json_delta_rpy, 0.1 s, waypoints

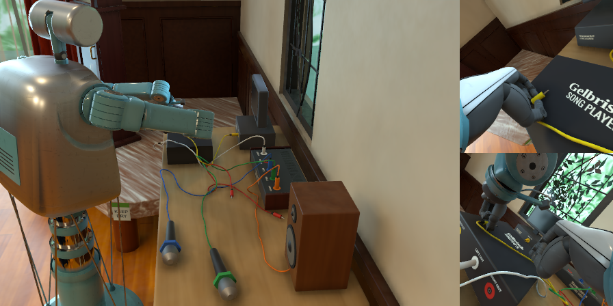R 492 -24 130, 53 4 -84, 83 -20 52, 0, tips 21 44 81, 18 48 125, 6 44 74. L 604 106 77, 8 -12 -99, -84 -55 0, 2, tips 18 -33 106, 18 -57 108, 6 -43 74. Base. Camera -547 -1258 862, 65 61 -46, 68 -73 1

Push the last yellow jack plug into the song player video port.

{"right": {"position": {"x": 0.2, "y": -0.2, "z": 0.8}, "thumb": {"thumb_x": 0.0, "thumb_y": 0.1, "thumb_z": 0.1}, "index": {"index_x": -0.5, "index_y": -0.3, "index_z": 0.0}, "middle": {"middle_x": 0.1, "middle_y": 0.4, "middle_z": 0.2}}, "left": {"position": {"x": 0.8, "y": 1.0, "z": -3.9}, "rotation": {"roll": 0.0, "pitch": 0.2, "yaw": 0.9}, "grip": 0.00, "thumb": {"thumb_x": 1.0, "thumb_y": -11.3, "thumb_z": -5.9}, "index": {"index_x": 2.1, "index_y": 10.3, "index_z": -6.9}, "middle": {"middle_x": 0.0, "middle_y": 0.0, "middle_z": -2.5}}, "base": {"forward": 0.0, "left": 0.1, "turn_left": 0.0}}
